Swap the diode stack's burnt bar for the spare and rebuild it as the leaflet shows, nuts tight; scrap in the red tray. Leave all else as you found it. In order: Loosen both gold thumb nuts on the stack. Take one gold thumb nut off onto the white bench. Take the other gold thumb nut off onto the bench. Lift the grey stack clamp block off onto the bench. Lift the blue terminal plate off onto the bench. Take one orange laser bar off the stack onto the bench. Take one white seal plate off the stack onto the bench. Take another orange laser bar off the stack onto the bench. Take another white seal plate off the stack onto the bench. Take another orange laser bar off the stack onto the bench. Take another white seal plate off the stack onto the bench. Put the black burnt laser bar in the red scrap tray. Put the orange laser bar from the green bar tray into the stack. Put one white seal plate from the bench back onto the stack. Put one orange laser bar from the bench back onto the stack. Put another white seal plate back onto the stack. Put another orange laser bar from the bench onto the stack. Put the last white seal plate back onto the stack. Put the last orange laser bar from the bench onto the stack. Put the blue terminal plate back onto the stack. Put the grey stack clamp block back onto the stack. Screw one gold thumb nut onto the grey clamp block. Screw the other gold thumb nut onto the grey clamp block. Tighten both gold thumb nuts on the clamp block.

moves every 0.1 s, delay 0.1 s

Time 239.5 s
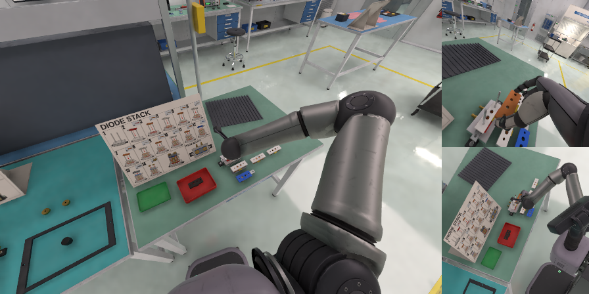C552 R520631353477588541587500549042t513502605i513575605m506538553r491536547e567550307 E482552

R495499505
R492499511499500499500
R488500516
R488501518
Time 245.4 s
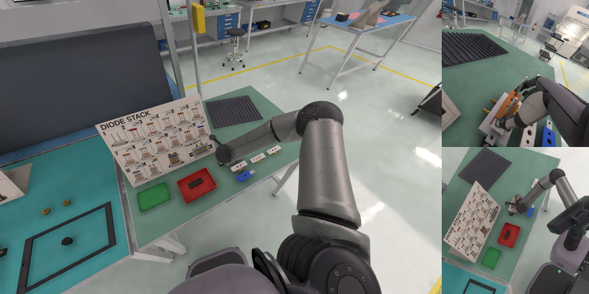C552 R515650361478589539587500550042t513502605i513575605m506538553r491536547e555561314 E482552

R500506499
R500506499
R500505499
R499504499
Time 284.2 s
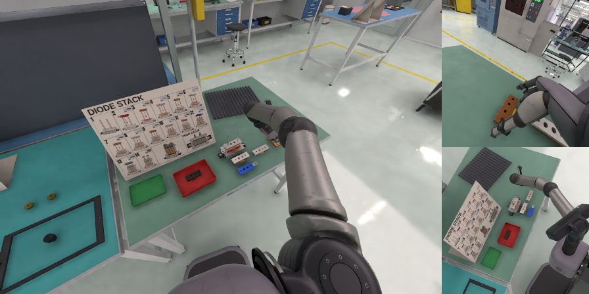C552 R566643374539588526555500416060t512490603i513588604m506537563r491534555e550574317 E482552

R499508498499501500500
R499510498
R499510499
R499508499
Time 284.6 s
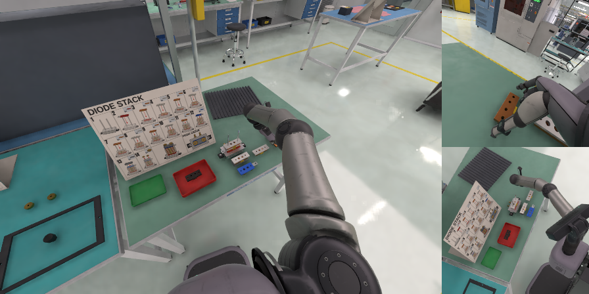C552 R566645374540588525554499416060t512490603i513588604m506537563r491534555e548577317 E482552

R499506499
R500503499
R500502499
hold
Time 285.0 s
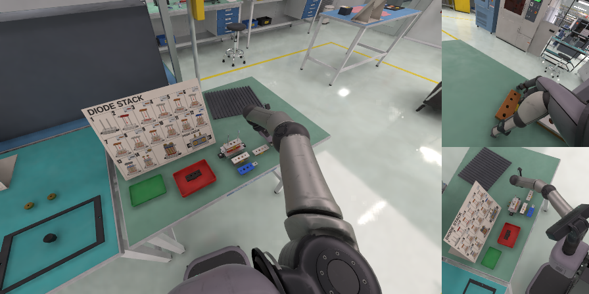C552 R566648374540588525554499416060t512490603i513588604m506537563r491534555e547579317 E482552

R499500499
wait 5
Rt500505501i500497501
Rt500509501i500495501
Ri500495501
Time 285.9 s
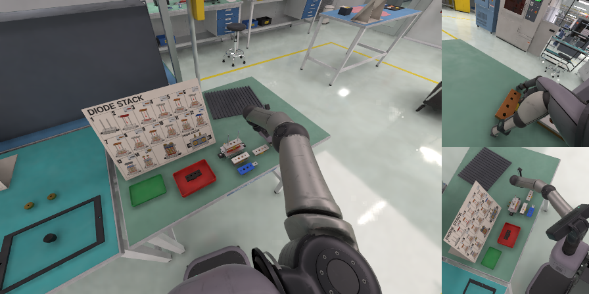C552 R566648374539588525554500416058t513491603i513587605m506537563r491534555e547579317 E482552

Rt499508501i500495500
Rt499508500i500499499
Ri500500499
Rt499507501i500501499
Rt498508501i499502499
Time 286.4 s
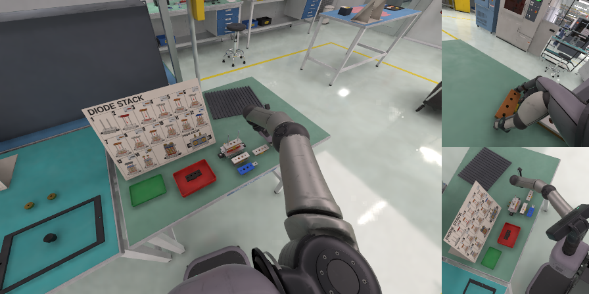C552 R566648374539588525554500416045t514500604i513578607m506537563r491534555e547579317 E482552

Ri500502500m500500499
Rt499514500i500495501m500500497r500500498
Rt499520499i500486501
Rt499519499m500500497r500500497
Rm500500497
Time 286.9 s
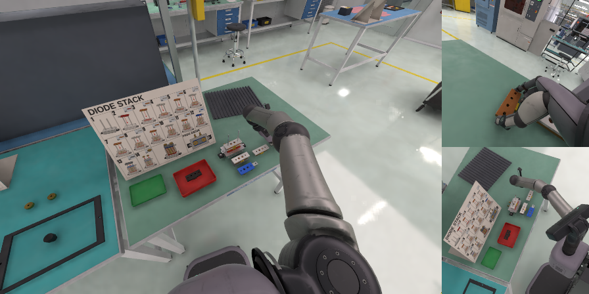C552 R566648374539588525554500416041t515505605i513579607m506537560r491534554e547579317 E482552

Rt499517499i501485501r500500498
Rm500500497r500500498
Rt499518499r500500498
hold
R500500499m500500498r500501498
R500499499
R500497499
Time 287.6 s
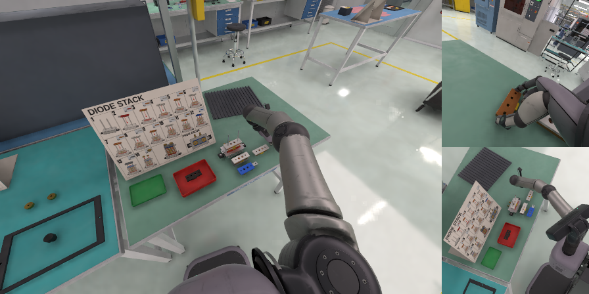C552 R566648374539588525554500416040t515505605i513578607m506537556r491534550e547579317 E482552

R500496499m500501498r500501498
R500493499
R500491499
R499488498
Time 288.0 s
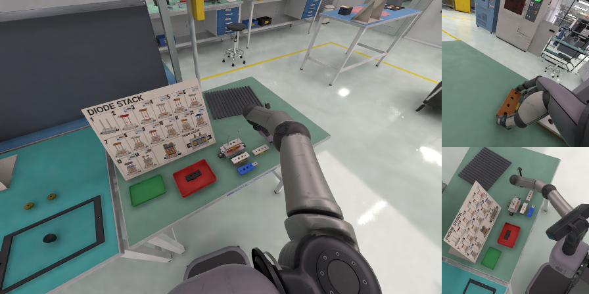C552 R566647374539589525554500416040t513505605i513579607m506537553r491535548e547578317 E482552

R499487498
R499488498t502517499r500501500
R500490499
R500493499
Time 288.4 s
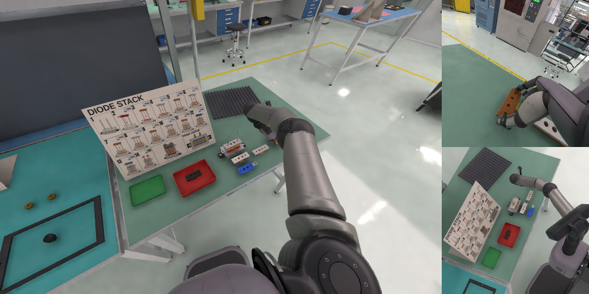C552 R566643374539588525554500416040t513505605i513579607m506538553r491536547e549575317 E482552

hold
hold
hold
R499499499500498500500
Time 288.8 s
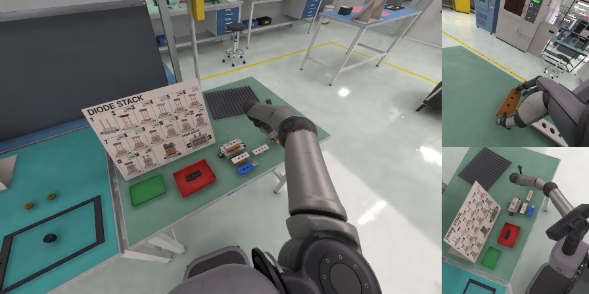C552 R566642374540588525554499416040t513505605i513579607m506538553r491536547e549574317 E482552

R499499499500495500500
R500499499500490500500
R501498498500487500500
R502498498500483500500t503517499i500485501
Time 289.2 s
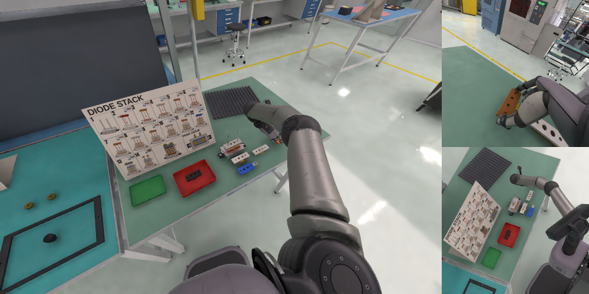C552 R566642374538589527560499420040t513505605i513579607m506538553r491536547e551572316 E482552

R502498498500480500500
R502498499500476500500
R502498499500473500500
R503498499500472500500
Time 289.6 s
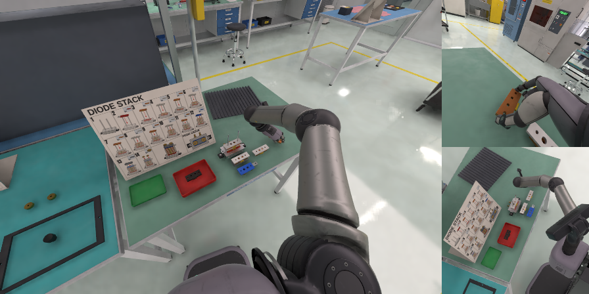C552 R567642374529588536578499438040t515505605i512579606m506538553r491536547e557566314 E482552

R503498498500472500500
R503498499500472500500t500517498
R503498499500471500500
R503498499501471500500
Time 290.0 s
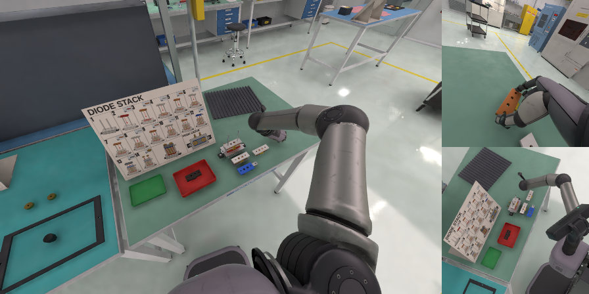C552 R568641375515588544595499468040t515506605i512579606m506538553r491536547e566560310 E482552

R502498499501472501500
R502498499500472500500
R503499500500472500500t499516499i501484501
R503499500500471500500
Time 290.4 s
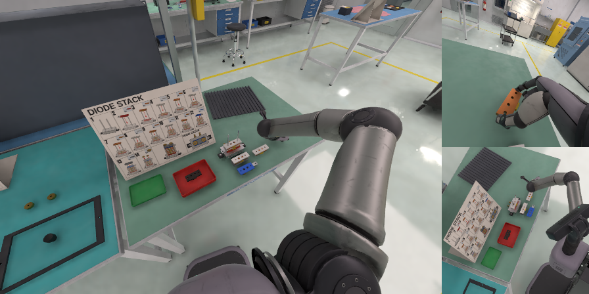C552 R568641375499588547600499503040t515506604i512579606m506538553r491536547e575557304 E482552

R503499500500472500500
R502498500500475500500
R502498500500478500500e522506481
R501498500500483500500
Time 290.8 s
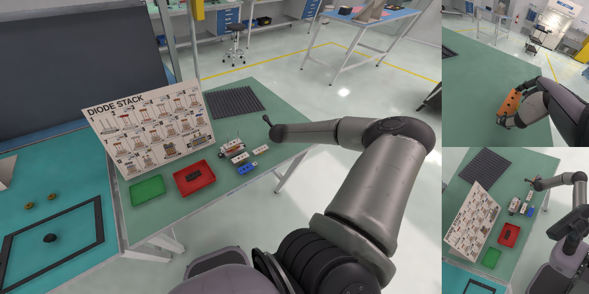C552 R569641375484588544594500535040t514506604i512579606m506538553r491536547e584557298 E482552

R501499499500488500500
R500499500501493500500
hold
hold
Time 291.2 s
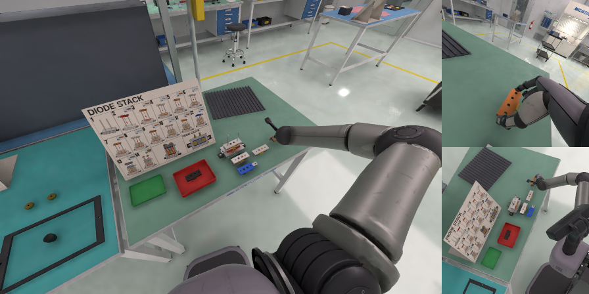C552 R569641375478588541588499548040t513506604i513579606m506538553r491536547e589559293 E482552

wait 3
R498497498
R495495497
R492492495
R489489493
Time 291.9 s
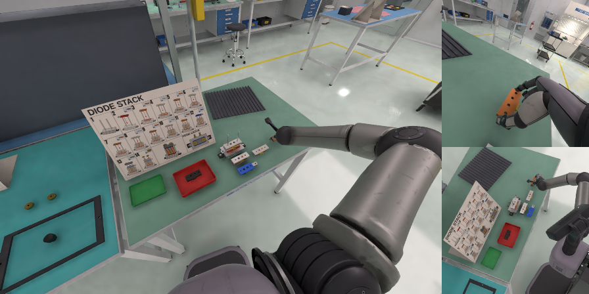C552 R569641375478588542587499549040t513506604i513579606m506538553r491536547e589559293 E482552

R482482489
R473475486
R467470483
R465469481
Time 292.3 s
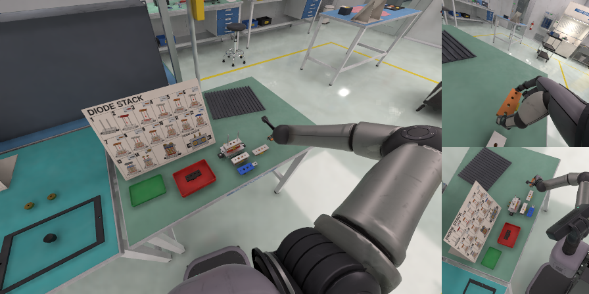C552 R563635372478588542587499548040t513506604i513579606m506538553r491536547e589557291 E482552

R464469481
R464471481
R463474482t502517499
R463477483
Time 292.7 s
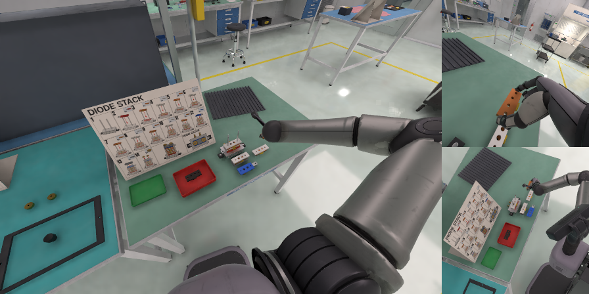C552 R551625366478588542587499549040t513506604i513579606m506538553r491536547e588551291 E482552

R463481484499500501500e485486508
R462484484e482487510
R463487485e480487511
R462489485e476487512
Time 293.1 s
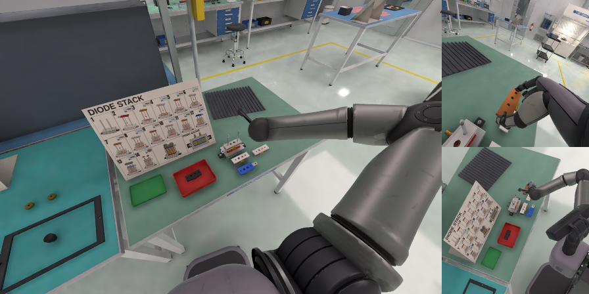C552 R538618360477588541588500548040t514506605i513579606m506538553r491536547e582545293 E482552

R463491486
R464491486
R470492489
R477494491500499500500
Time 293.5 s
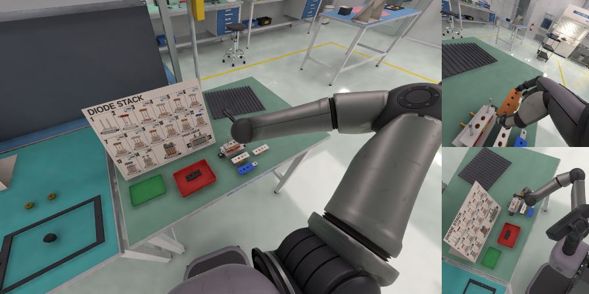C552 R525614355477588541587500548040t514506605i513579606m506538553r491536547e574540298 E482552

R486496494
hold
hold
hold
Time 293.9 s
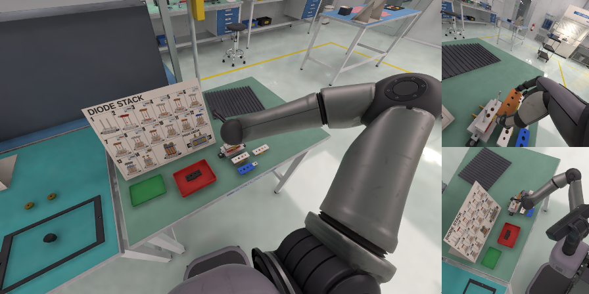C552 R519613353477588541587500549040t514506605i513579606m506538553r491536547e569538299 E482552

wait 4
R496500505499500500500
R491500511
R488501516499499499500
R487502517499498499500
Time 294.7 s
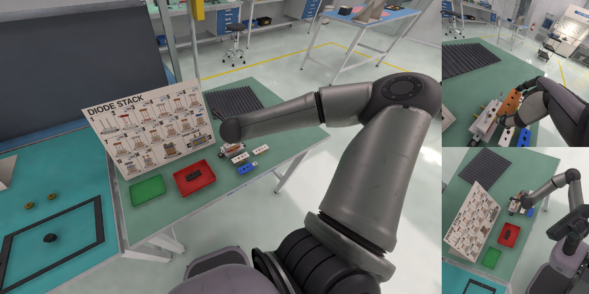C552 R518613355477589540587501549040t514506605i513579606m506538553r491536547e568538300 E482552

R490504514499499499500
R493505509
R496503504
Rt500516499
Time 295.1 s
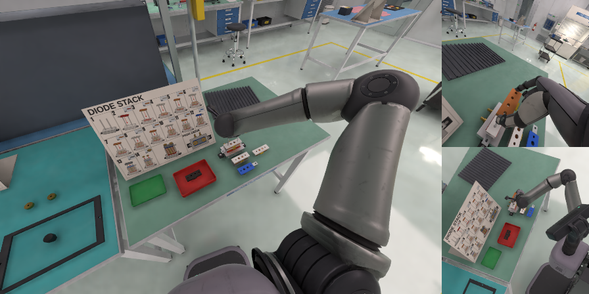C552 R515615360477589539587501550040t514506605i513579606m506538553r491536547e563539303 E482552

hold
R499499499
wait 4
R500501499
R499502499
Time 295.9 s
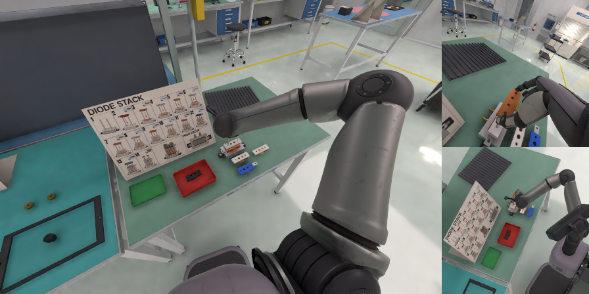C552 R514615360477589539587501550040t514506605i513579606m506538553r491536547e562539304 E482552

R499504499
R500505499
R501505499
R501505499
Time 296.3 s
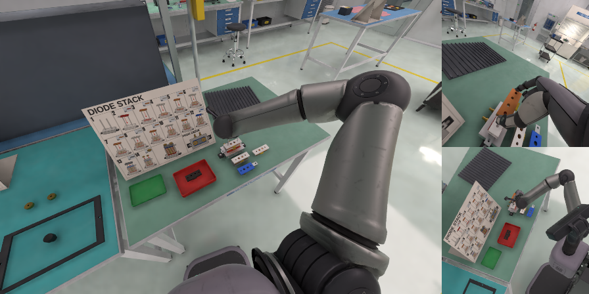C552 R514617360477589539587501550040t514506605i513579606m506538553r491536547e562540304 E482552

R501505500
R501505500
R500503500
R498502498
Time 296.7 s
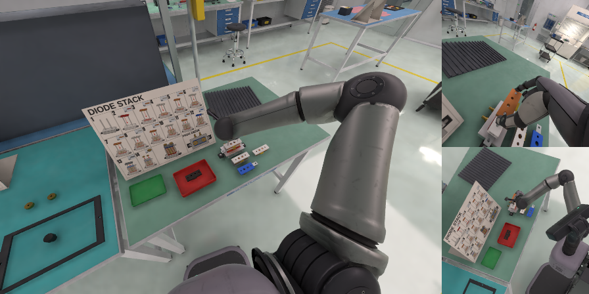C552 R515619360477589539586501550041t514505605i513578606m506538553r491536547e562541305 E482552

R496500497
R495500497
R497499498
R499499500
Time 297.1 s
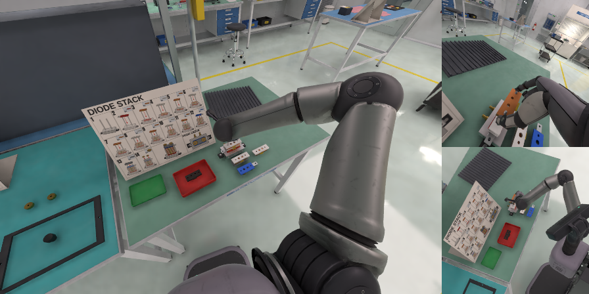C552 R514620360477589539587501550040t514506605i513579606m506538553r491536547e561541305 E482552

R499499501
R499499502
R500499500
R500499498
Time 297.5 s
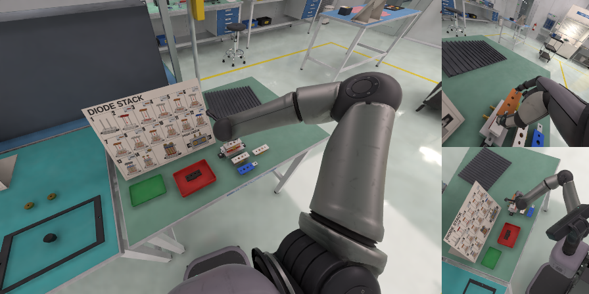C552 R514620360477589539587501550040t514506605i512579606m506538553r491536547e561541305 E482552

R501499497
R501500496
R500500498
R499500499
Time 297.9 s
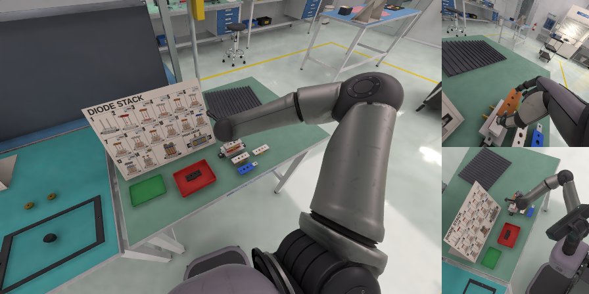C552 R514620360477589539586501550040t514506605i513579606m506538553r491536547e561541305 E482552

R499502500
R499504500
R499505500
R499505499
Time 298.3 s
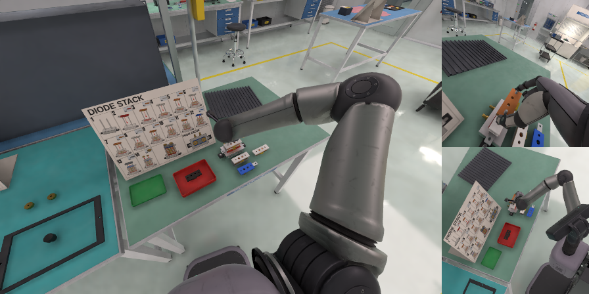C552 R514621360477589539587501550040t514506605i513579606m506538553r491536547e561541305 E482552

R499505499
R500506499
R500506499
R499506499
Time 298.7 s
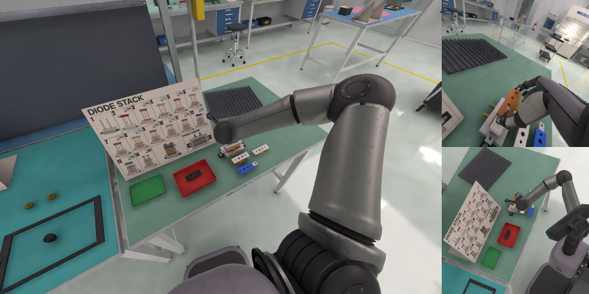C552 R514623360477589539587501550040t514506605i513579606m506538553r491536547e560542306 E482552

R499505499
R499505499
R500505499
R500505499
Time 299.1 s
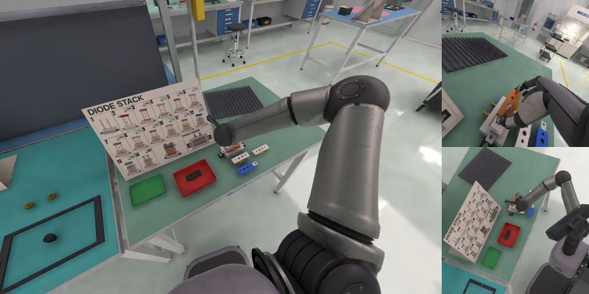C552 R514625360477589539587501550040t514506605i513579606m506538553r491536547e559543307 E482552

R499506499
R499506499
R499506499
R499505499
